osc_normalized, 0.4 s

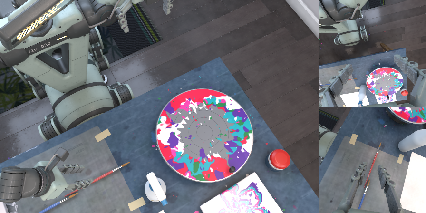R 561 -73 95, 0 45 -89, 98 16 8, 34. L 298 278 281, 0 0 -100, 0 100 0, 116. Camera 791 56 988, -33 17 -93, 47 88 0

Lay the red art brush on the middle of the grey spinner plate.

[0.055, -0.014, -0.135, 0.090, 0.123, -0.223, 0.41, 0.000, 0.000, 0.000, 0.000, 0.000, 0.000, -1.00]
